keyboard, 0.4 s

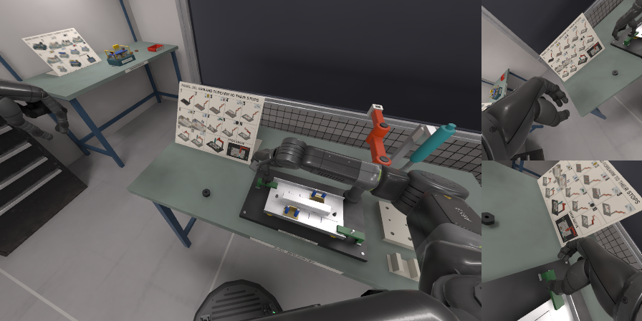R 76 529 428, -3 100 0, -41 -1 91, 53, tips 20 9 125, 24 77 125, 6 77 125, -10 40 66, -21 39 60. L -424 245 319, 0 100 0, -44 0 -90, 12, tips 15 -33 125, 24 -60 126, 6 -61 125, -10 -40 66, -22 -39 60. Base. Head -9 47. Camera 616, 0 73 68, 100 0 0

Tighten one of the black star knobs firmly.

R> d17 f1 w12 x15 thumb -3 4 -1 L> f1 w2 x1
